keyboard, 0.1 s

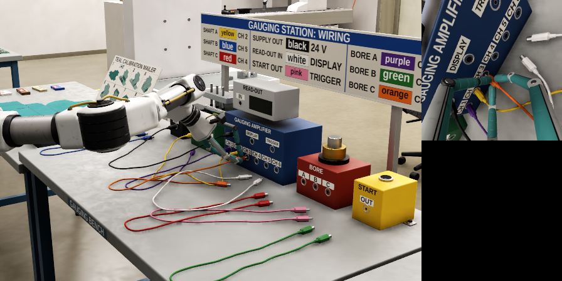R 79 550 1694, 64 67 37, -58 74 -33, 8, tips 0 -6 198, 10 7 199, -11 8 199. Base. Camera 1447, 0 28 96, 100 1 0

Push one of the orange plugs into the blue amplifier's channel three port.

> x3
